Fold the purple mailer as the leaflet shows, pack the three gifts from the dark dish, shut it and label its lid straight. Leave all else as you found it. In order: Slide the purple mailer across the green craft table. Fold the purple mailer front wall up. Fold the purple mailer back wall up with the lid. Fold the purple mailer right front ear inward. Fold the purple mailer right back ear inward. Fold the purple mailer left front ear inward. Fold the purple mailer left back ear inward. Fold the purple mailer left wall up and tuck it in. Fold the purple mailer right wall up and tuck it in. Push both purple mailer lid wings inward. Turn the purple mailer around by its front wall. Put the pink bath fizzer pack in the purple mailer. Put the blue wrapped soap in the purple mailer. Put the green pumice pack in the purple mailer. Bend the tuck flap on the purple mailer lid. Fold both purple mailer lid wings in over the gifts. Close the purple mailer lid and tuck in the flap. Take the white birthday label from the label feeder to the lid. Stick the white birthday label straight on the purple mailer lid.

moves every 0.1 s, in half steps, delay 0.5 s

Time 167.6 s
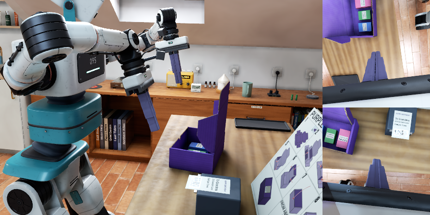C516 R497586480535593492475501403000e442516417 L519570575520597484406524524000e483536651

R560544556507508468500 L599488475483512514500
R545550534504504482500 L596492464476510510500
R525552517 L595496448469508503500
R511534506 L591498436463508497500
R503514503501500499500 L587500429459508495500
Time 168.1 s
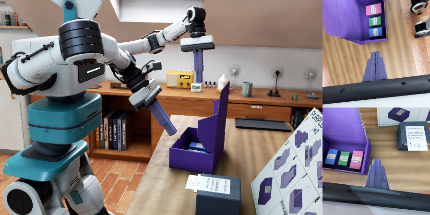C516 R515597497566575491466518408000e460520431 L546567569501594467406512532000e494537639

L575500437463504494500
L558500445472502494500
R500508500 L523500449484502496500
R500518500 L488498448494500497500
R500524500 L471498450
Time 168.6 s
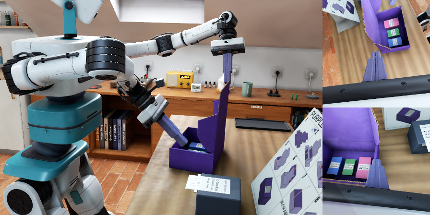C516 R520606501570571491466521408000e468529438 L568566556495581442408519535000e505538617

R500522500 L465498450
R500522500e506508506 L465500447
R499524499 L466500449
R499524499 L465500473
L460500500e488508542
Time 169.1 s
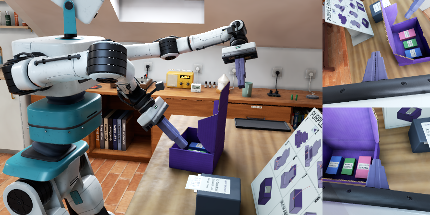C516 R520610501570571491466522408000e468531438 L571566540496573432409526533000e507540610

L450500515e483510556
L440504516e477512562
L436504515
L436504515
L442504509499502499500
